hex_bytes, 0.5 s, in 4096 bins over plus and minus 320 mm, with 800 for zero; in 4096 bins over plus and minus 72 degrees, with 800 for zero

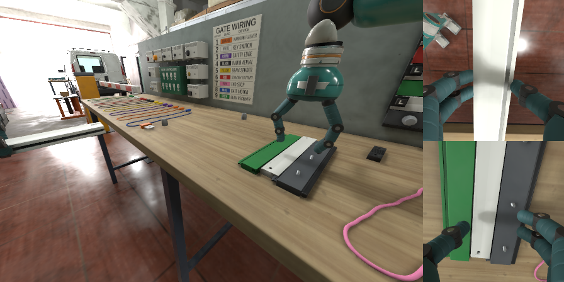R 196 135 309, 0 100 0, 80 0 -59, 59, tips 0 -39 145, 12 38 147, -12 38 147. L -311 89 195, 1 100 1, -69 0 72, 42, tips 0 29 145, 12 -30 146, -12 -30 146. Base. Head 0 24. Camera 1054, 0 41 91, 100 0 0

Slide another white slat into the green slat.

90D84A8067F6800E1185E800800800800800800800800800800800800800800800C87800800800800800800800800800800800800800800
